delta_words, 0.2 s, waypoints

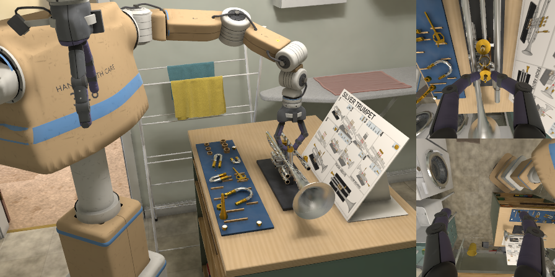R -199 215 596, 0 100 0, -17 0 99, 126, tips 0 -74 146, 0 74 147. L 234 627 1177, -1 100 0, 99 0 13, 17, tips 0 17 145, 0 -17 146. Base. Camera 784, -3 44 90, 100 6 0

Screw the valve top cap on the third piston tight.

R right 0 tipaway 0 L right 0 cw 26 close 15t500489496i500518493 B500500500
